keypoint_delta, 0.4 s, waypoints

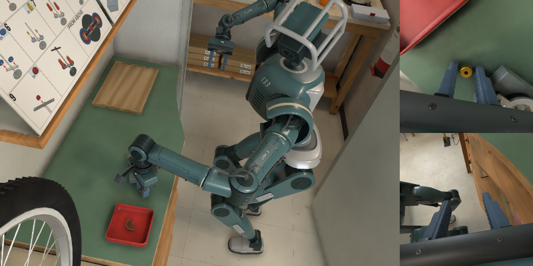R 177 918 1292, -16 57 -80, -98 -1 18, 50. L -74 996 682, 1 100 -1, -56 1 83, 27. Base. Camera 1009, 8 72 69, 99 -11 0

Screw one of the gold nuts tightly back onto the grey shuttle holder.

R500500500500500500500501500 L500500500515500478485501522 B500500500
